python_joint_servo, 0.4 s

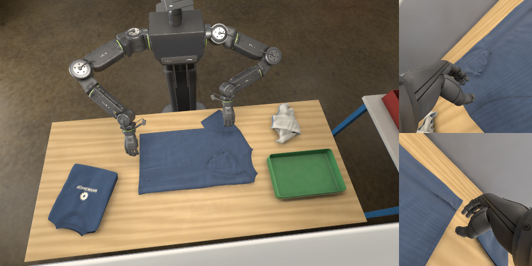R joints 93 60 -120 107 43 -45 74, 540 -273 164, 0 0 -100, 100 0 0, 31, tips 13 18 104, 18 61 105, 4 61 105, -10 61 102, -23 62 92. L joints 49 69 -77 135 26 -70 76, 419 227 164, 0 0 -100, -100 -3 0, 30, tips 13 -18 104, 18 -61 105, 3 -60 106, -10 -61 102, -23 -63 92. Torso joints 817. Base. Camera 1037 3 1320, -44 6 -90, 11 99 1
right.servo_j([1.626, 1.040, -2.086, 1.875, 0.743, -0.793, 1.284])
right.gripper.move(0.031)
right.move_thumb(0.013, 0.018, 0.104)
right.move_index(0.018, 0.061, 0.105)
right.move_middle(0.004, 0.061, 0.105)
right.move_ring(-0.010, 0.061, 0.102)
right.move_little(-0.023, 0.062, 0.092)
left.servo_j([0.863, 1.209, -1.340, 2.348, 0.456, -1.225, 1.334])
left.gripper.move(0.030)
left.move_thumb(0.013, -0.018, 0.104)
left.move_index(0.018, -0.061, 0.105)
left.move_middle(0.003, -0.060, 0.106)
left.move_ring(-0.010, -0.061, 0.102)
left.move_little(-0.023, -0.063, 0.092)
torso.move(0.817)
base.move(0.000, 0.000, 0.000)

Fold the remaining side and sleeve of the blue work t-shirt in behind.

right.servo_j([1.486, 1.120, -2.115, 2.008, 0.461, -0.812, 1.482])
right.move_middle(0.003, 0.061, 0.105)
right.move_ring(-0.010, 0.062, 0.102)
left.servo_j([0.678, 1.286, -1.439, 2.411, 0.173, -1.105, 1.420])
left.gripper.move(0.031)
left.move_thumb(0.012, -0.017, 0.104)
left.move_middle(0.003, -0.061, 0.106)
left.move_little(-0.023, -0.062, 0.092)
torso.move(0.818)
